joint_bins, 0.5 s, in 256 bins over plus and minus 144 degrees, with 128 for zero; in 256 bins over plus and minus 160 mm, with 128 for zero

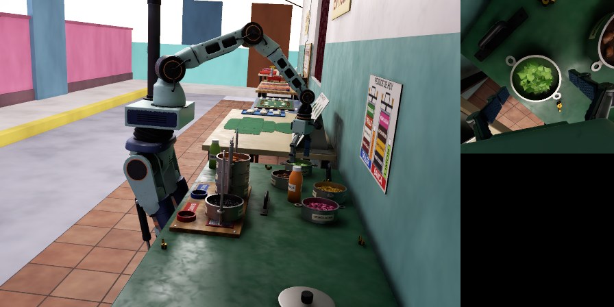R joints -27 60 -13 80 17 42 33, 578 186 66, -1 0 -100, -44 -90 0, 138. Torso joints 422. Base. Camera 496 -1684 548, -12 96 -25, 99 14 5

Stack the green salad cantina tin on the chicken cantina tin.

128 131 129 126 128 126 128 255 128 128 128 128
